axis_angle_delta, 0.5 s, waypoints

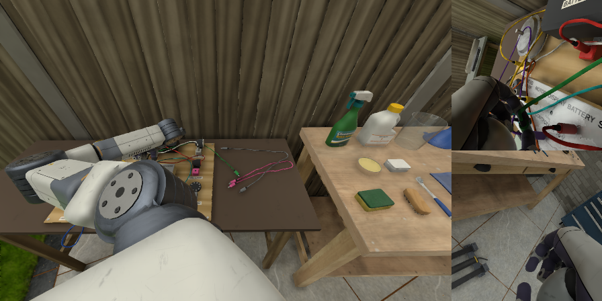R 393 -470 1092, 0 0 -100, 100 0 0, 6, tips 18 32 106, 18 62 108, 7 44 74, -10 40 66, -22 39 59. L 61 657 908, -41 -12 -90, 48 -87 -10, 2, tips 18 -35 106, 19 -58 109, 7 -45 63, -10 -43 56, -22 -42 51. Base. Head 58 43. Camera 94 71 1447, 38 62 -69, 85 -52 0

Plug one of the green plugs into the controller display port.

right position: -0.1 0.0 0.0; gripper: 0.7; thumb: 0.0 0.0 0.0; index: 0.0 0.0 0.0; middle: 0.0 0.0 0.0; ring: 0.0 0.0 0.0; little: 0.0 0.0 0.0
left position: -0.3 0.5 1.8; rotation: -0.21 -0.43 -0.88 21.3; gripper: 0.0; thumb: 0.1 -1.4 -0.8; index: 0.3 1.5 -0.9; middle: 0.0 0.0 0.0; ring: 0.0 0.0 0.0; little: 0.0 0.0 0.0
base: 0.0 0.0 0.0
head: -0.1 0.0
